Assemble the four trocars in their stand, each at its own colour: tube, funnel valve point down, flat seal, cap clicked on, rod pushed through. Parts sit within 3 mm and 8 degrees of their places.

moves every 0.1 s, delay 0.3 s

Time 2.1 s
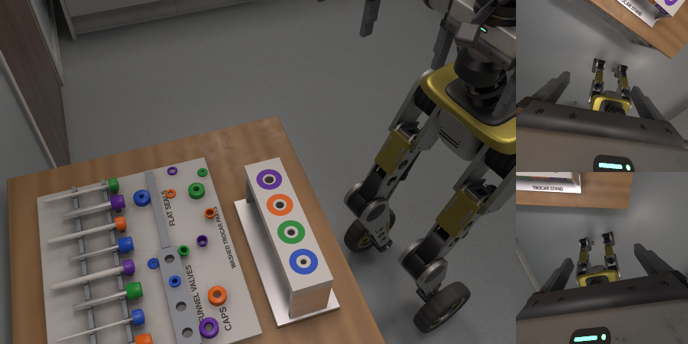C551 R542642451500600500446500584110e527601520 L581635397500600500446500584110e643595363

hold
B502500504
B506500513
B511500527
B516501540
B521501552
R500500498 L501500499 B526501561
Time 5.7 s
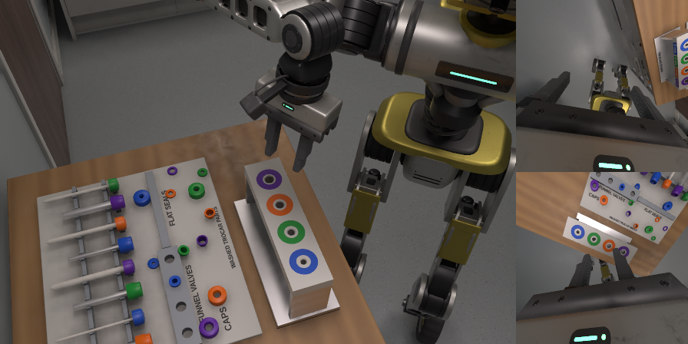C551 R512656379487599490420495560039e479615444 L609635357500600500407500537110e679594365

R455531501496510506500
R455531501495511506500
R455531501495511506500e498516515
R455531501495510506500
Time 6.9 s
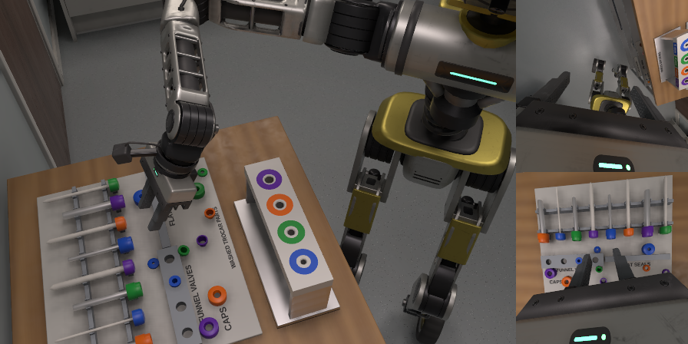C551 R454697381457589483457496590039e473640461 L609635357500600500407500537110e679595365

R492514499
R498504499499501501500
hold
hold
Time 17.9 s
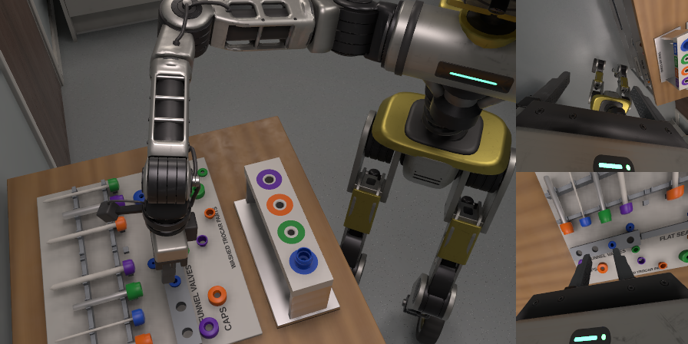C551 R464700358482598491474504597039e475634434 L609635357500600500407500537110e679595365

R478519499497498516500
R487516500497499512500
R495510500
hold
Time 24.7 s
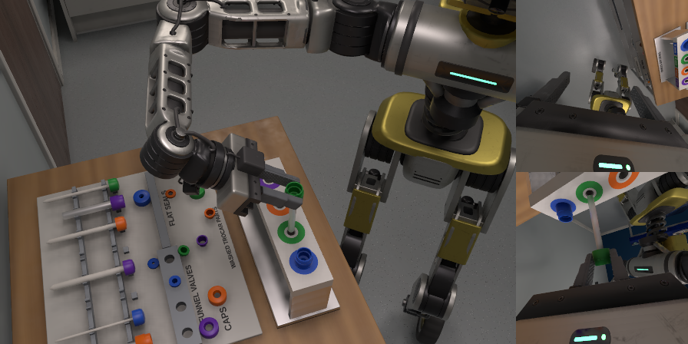C551 R520669374585553505494500600029e472641444 L609635357500600500407500537110e679595365

hold
R499500500
hold
hold
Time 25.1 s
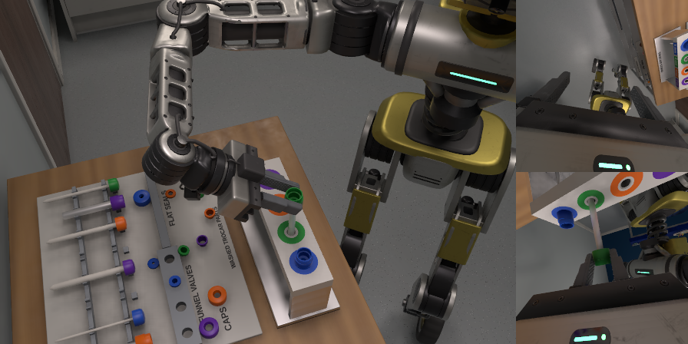C551 R520672374585553505494500600029e472642444 L609635357500600500407500537110e679595365

hold
R500510500
R500521500
R500530500
R500533500
R500533500
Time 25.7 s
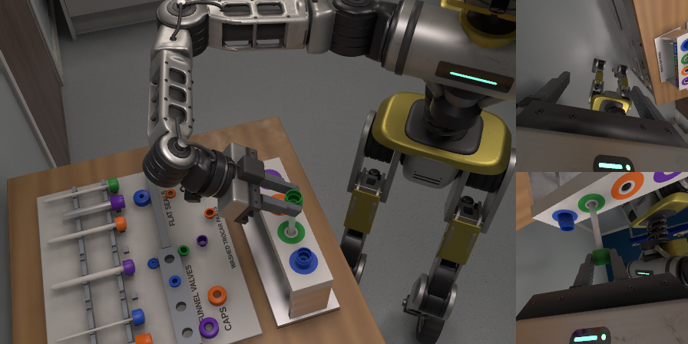C551 R520675374585553505494500600029e472642444 L609635357500600500407500537110e679595365

R500530500
R499522500e500504496
R499515500e500500497
R500507500
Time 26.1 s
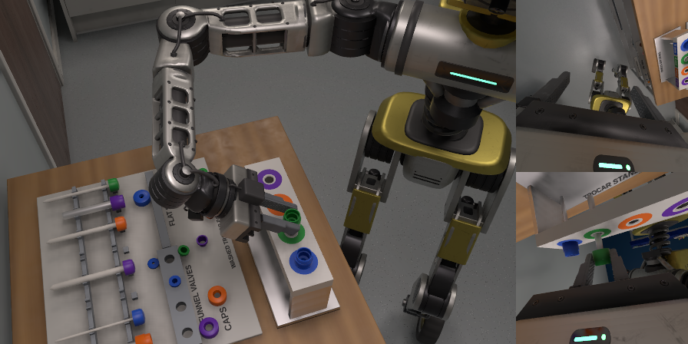C551 R520688374585553505494500600029e472646443 L609635357500600500407500537110e679595365

R500502500500500500510
hold
hold
hold
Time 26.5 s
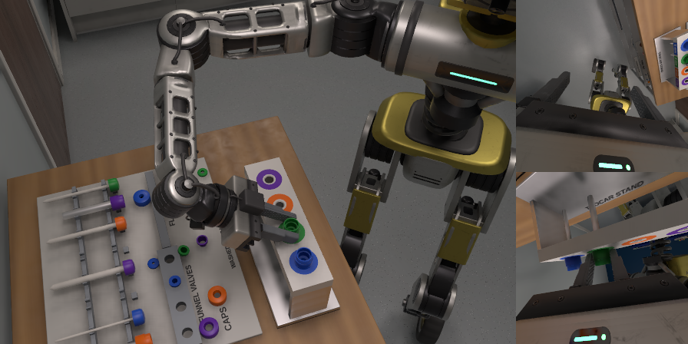C551 R520694374585553505494500600029e472647441 L609635357500600500407500537110e679595365

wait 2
R500490500500500502500
R498480499499499505500
R492474495498498510500
R486474490497498516500
R478481485496498519500
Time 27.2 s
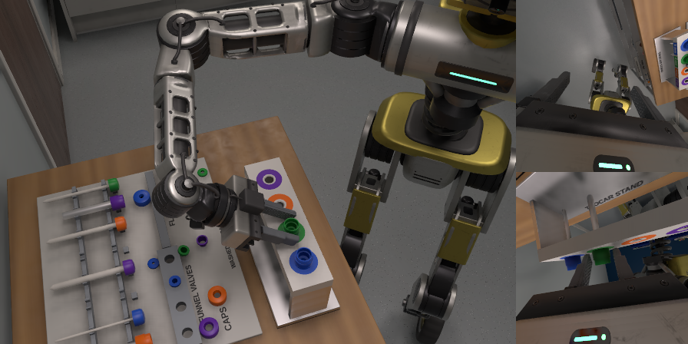C551 R520693374584554505494500600039e472647442 L609635357500600500407500537110e679595365

R472490482497498519500
R469497480497497519500
R468502480496497520500
R469506480496497520500e506486484
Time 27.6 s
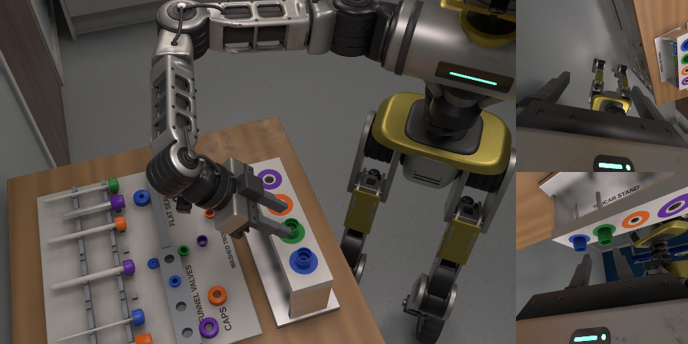C551 R514682370571570504491503600039e473641440 L609635357500600500407500537110e679595365

R469508480496498520500e506488484
R469510480496498520500
R469511481496497519500
R469512481496497519500
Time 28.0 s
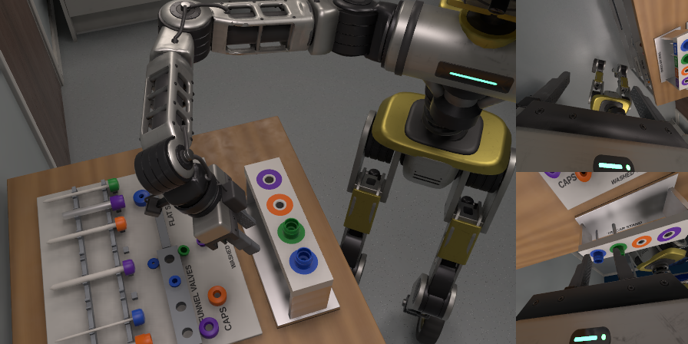C551 R501683362548588503486505599039e475636432 L609635357500600500407500537110e679595365

R469514480496498520500
R469515481496498520500
R470516481496497520500
R470518481496497520500
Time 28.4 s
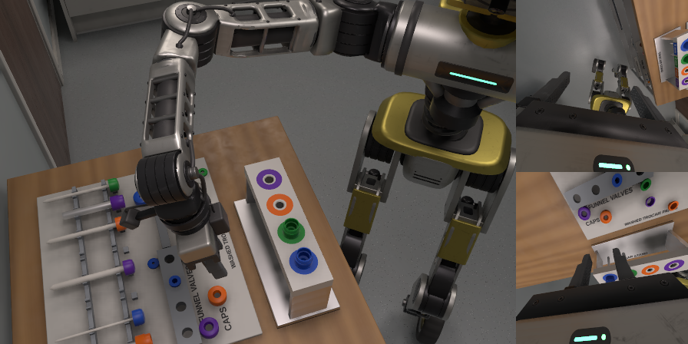C551 R487687353522598499481505598039e477633426 L609635357500600500407500537110e679595365

R470519481496498520500
R471520482496498519500
R472520482496498519500e507502485
R473523483496497520500e507505485
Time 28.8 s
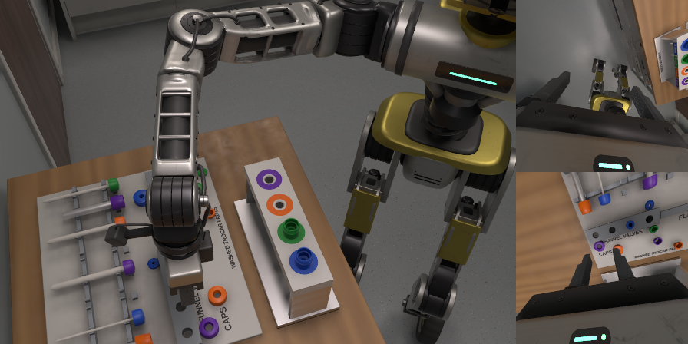C551 R474694345493600494476504597039e480633421 L609635357500600500407500537110e679595365

R475524484496497519500
R482524489497498515500
R489519494497499511500
R495511497498499507500
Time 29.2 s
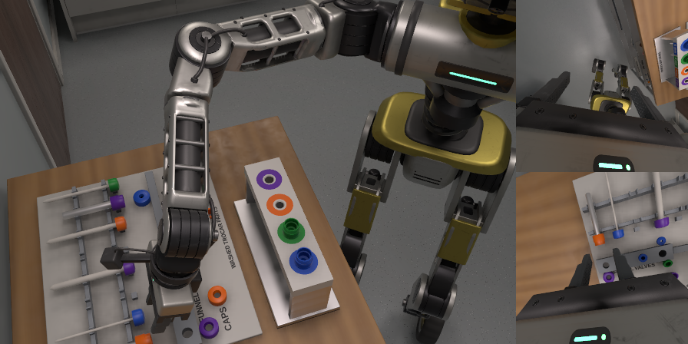C551 R462702337465593488471502596039e483635414 L609635357500600500407500537110e679595365

hold
R500501500
hold
hold
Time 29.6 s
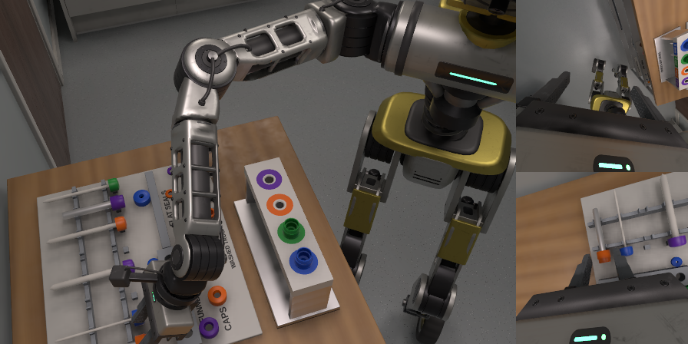C551 R456710334450585483469500595039e484639411 L609635357500600500407500537110e679595365

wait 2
R500509501
R499518501
R499522500
R500520500500501500500
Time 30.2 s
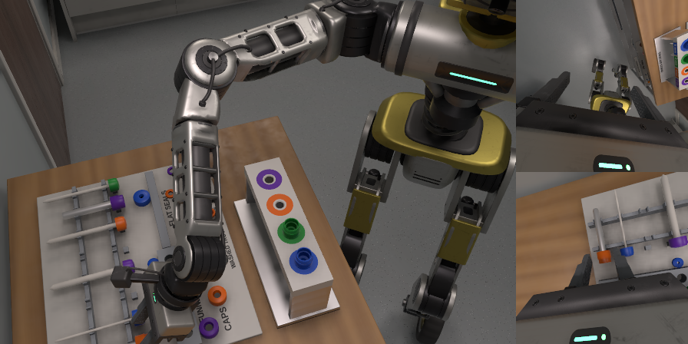C551 R456711334450585483469500595039e484639411 L609635357500600500407500537110e679595365

R501515500
R500509500500500500500
R500505500
hold
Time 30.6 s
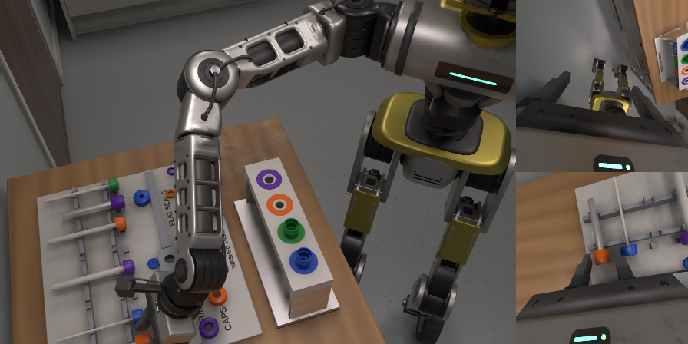C551 R456719334449585484470500595039e485643409 L609635357500600500407500537110e679595365

hold
R500499500500500500461
hold
hold
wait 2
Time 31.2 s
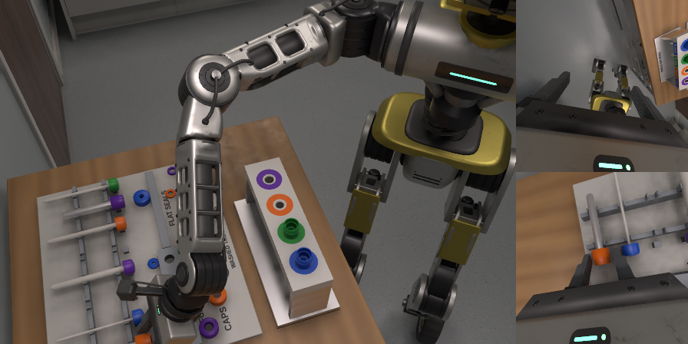C551 R456721334449585484469500595039e485644409 L609635357500600500407500537110e679595365

hold
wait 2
R500490500
R501479501500500499500
R506470505501501493500
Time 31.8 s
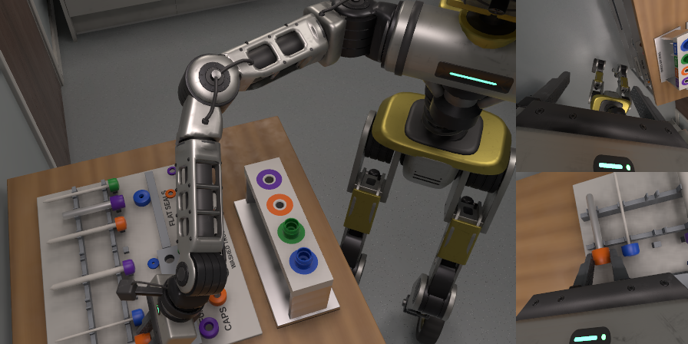C551 R456721334449585484469500595029e485644409 L609635357500600500407500537110e679595365

R511468510503502486500
R516468514503502483500
R520471517504502482500
R522474519504502481500
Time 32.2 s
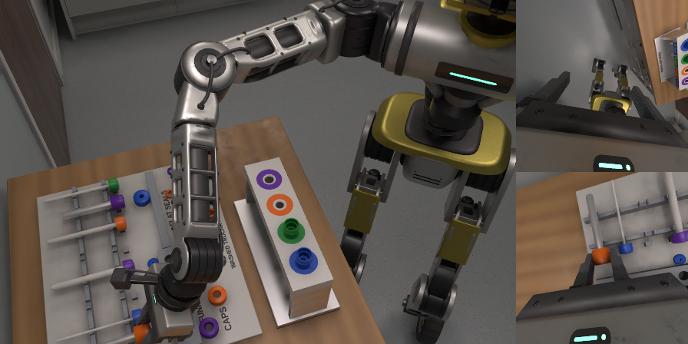C551 R458712336455588485470501596029e484640411 L609635357500600500407500537110e679595365

R523475519504503481500
R523476520504503481500
R524476521504502481500
R524477521504502482500
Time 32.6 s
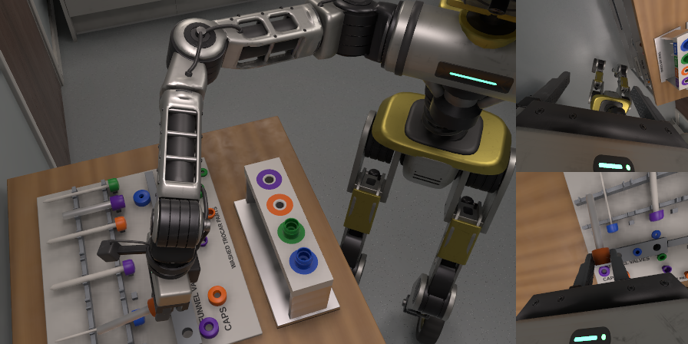C551 R466699343480597491474504596029e480635418 L609635357500600500407500537110e679595365

R524478521504503482500e496494514
R524478522504503481500
R525478522504502481500
R524479522504502481500
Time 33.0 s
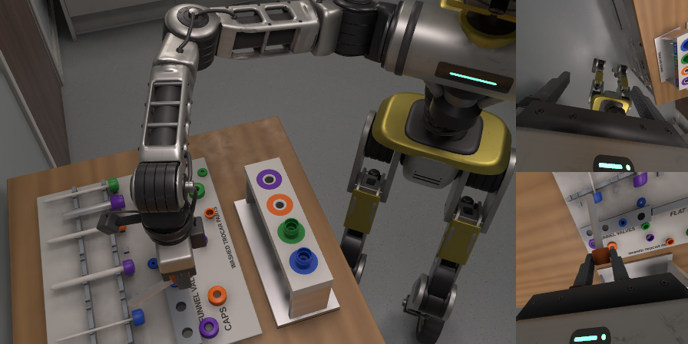C551 R476689352506600496478505598029e478633425 L609635357500600500407500537110e679595365

R524480522504503481500
R525481522504503481500
R525481522504502481500
R525482522504502482500
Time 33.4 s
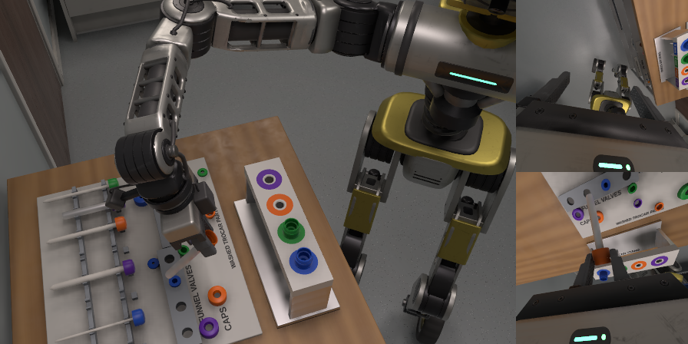C551 R487680361533594500483505598029e476632432 L609635357500600500407500537110e679595365

R525482523504502482500
R525483523504502481500
R525484523504503481500e497505522
R525487523504503482500
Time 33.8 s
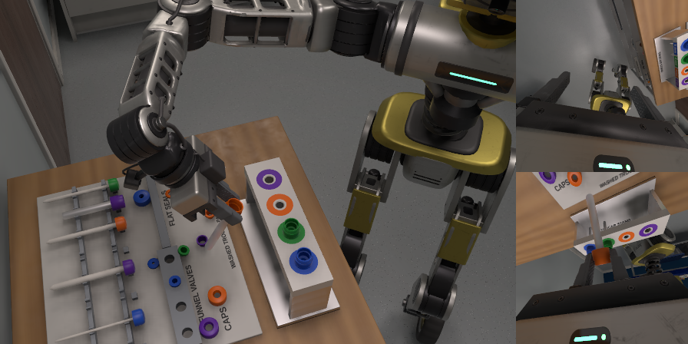C551 R497672370557582504488504599029e474634439 L609635357500600500407500537110e679595365

R524490523503502482500
R519498518502502485500
R512504512502501489500
R506504505
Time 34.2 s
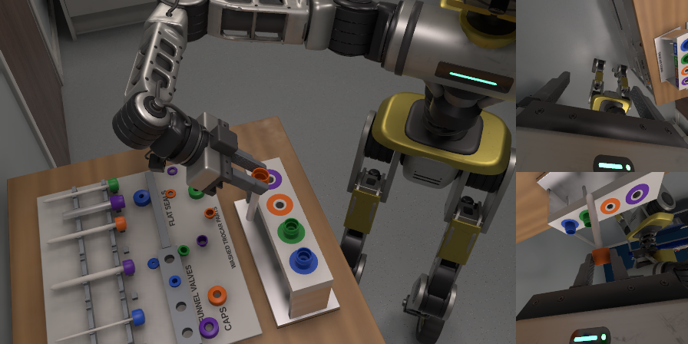C551 R508666380577564505493501600029e472637448 L609635357500600500407500537110e679595365

hold
R500500500500500500500
hold
hold
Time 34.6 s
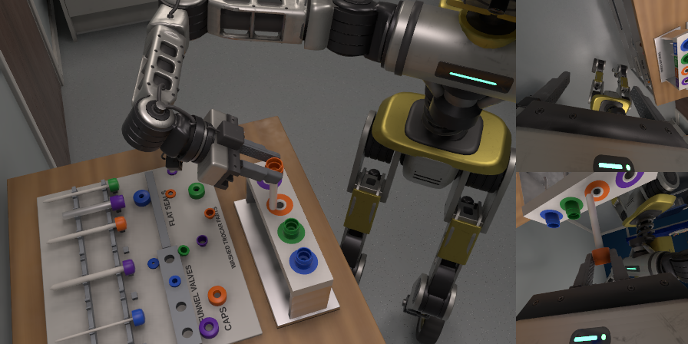C551 R513666385585553505494500600029e472641454 L609635357500600500407500537110e679595365

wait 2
R502500503
R505500506
R507501508
R507502508
R504504506
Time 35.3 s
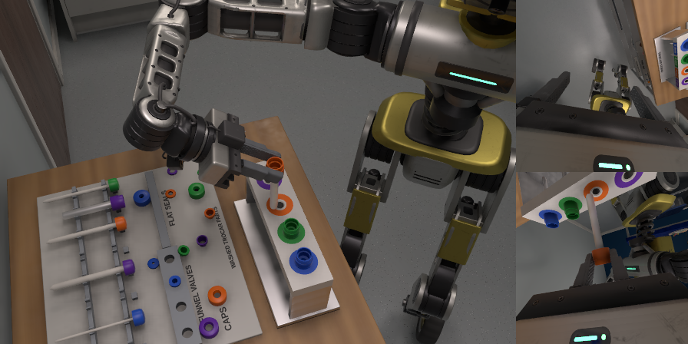C551 R513666386585553505494500600029e472641454 L609635357500600500407500537110e679595365

R502506504
R501508501
R500509500
R500509500
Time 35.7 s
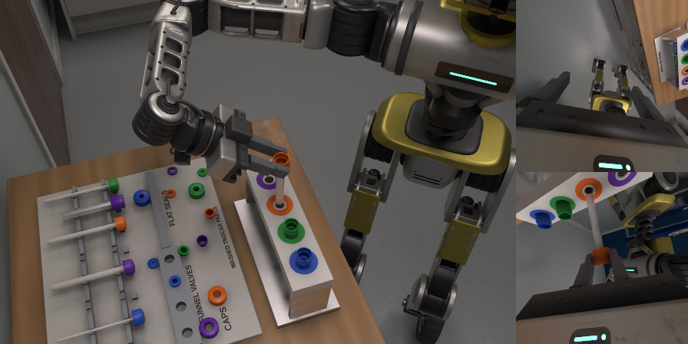C551 R516668388585553505494500600029e472642457 L609635357500600500407500537110e679595365

R500507500
R500504500
hold
hold
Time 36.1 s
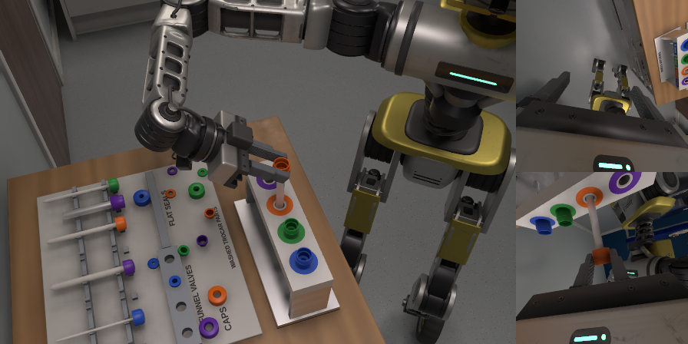C551 R516671389585553505494500600029e472643458 L609635357500600500407500537110e679595365

hold
R500510500
R500521500
R500530500
R500533500
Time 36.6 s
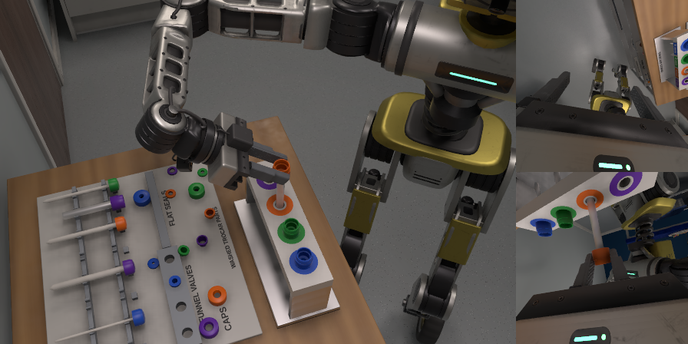C551 R516672389585553505494500600029e472643458 L609635357500600500407500537110e679595365

R500533500
R499530500e501503495
R499522500e500501496
R500514500e500501497
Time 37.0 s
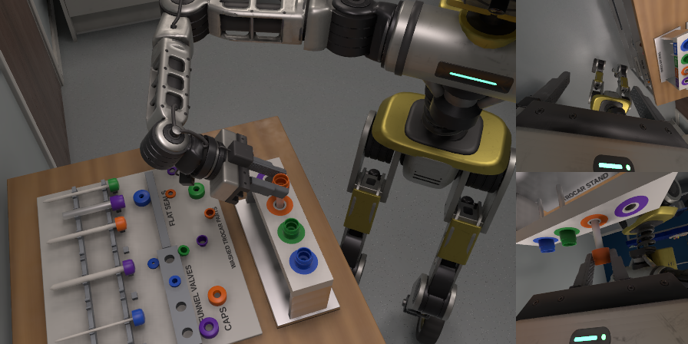C551 R516683389585553505494500600029e472645457 L609635357500600500407500537110e679595365

R500508500e500501499
R500502500500500500510
R500501500
hold
